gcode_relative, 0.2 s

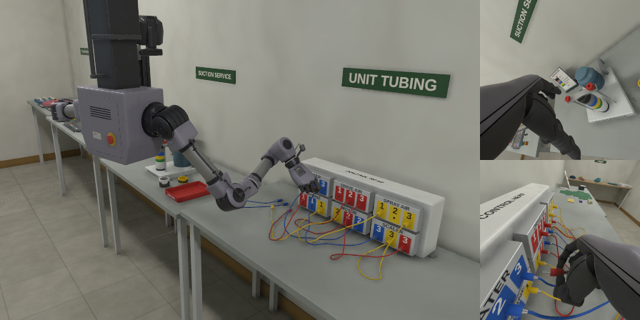R 487 -565 145, 43 -13 -89, -45 -89 -9, 1, tips 14 34 108, 22 57 110, 5 45 63, -12 43 56, -28 40 51. L 470 483 299, 9 34 -94, -98 -12 -14, 96, tips 15 12 123, 26 -105 124, 5 -106 125, -16 -106 122, -40 -102 103. Base. Camera -821 -1160 730, 76 57 -31, 60 -80 1

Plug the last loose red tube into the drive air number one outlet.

T1 G91 G1 X-4.8 Y-40.5 Z-7.3 A0.0 B-0.3 C-1.5 S0.0
T1 M100 (thumb) 0.4 2.2 -1.0
T1 M100 (index) 0.0 -1.5 -0.9
